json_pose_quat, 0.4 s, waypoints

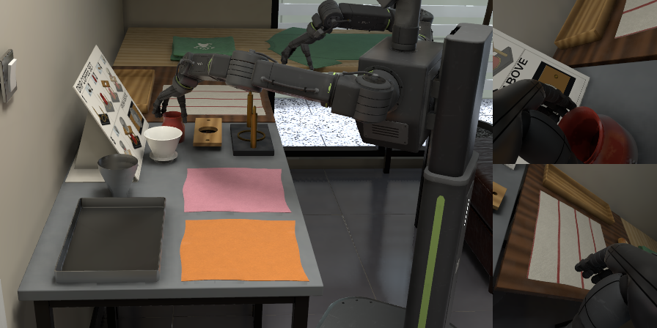R 465 -328 179, 0 0 -100, 100 0 0, 81, tips 13 -10 103, 18 89 104, 3 90 105, -11 90 102, -24 88 86. L 711 50 77, 0 0 -100, -99 17 0, 76, tips 13 5 104, 18 -84 106, 3 -84 105, -10 -84 102, -24 -84 88. Base. Camera -324 1724 795, 39 -83 -41, -90 -43 2
{"right": {"position": [0.465, -0.328, 0.179], "rotation": [0.001, -0.707, -0.707, 0.000], "gripper": 0.081, "thumb": [0.013, -0.010, 0.103], "index": [0.018, 0.089, 0.104], "middle": [0.003, 0.090, 0.105], "ring": [-0.011, 0.090, 0.102], "little": [-0.024, 0.088, 0.086]}, "left": {"position": [0.711, 0.050, 0.077], "rotation": [0.000, 0.644, -0.765, -0.001], "gripper": 0.076, "thumb": [0.013, 0.005, 0.104], "index": [0.018, -0.084, 0.106], "middle": [0.003, -0.084, 0.105], "ring": [-0.010, -0.084, 0.102], "little": [-0.024, -0.084, 0.088]}, "base": [0.000, 0.000, 0.000]}

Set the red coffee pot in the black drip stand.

{"left": {"position": [0.711, 0.049, 0.076], "gripper": 0.048, "thumb": [0.013, -0.010, 0.105], "index": [0.018, -0.070, 0.106], "middle": [0.003, -0.068, 0.105], "ring": [-0.010, -0.068, 0.102], "little": [-0.023, -0.071, 0.092]}}
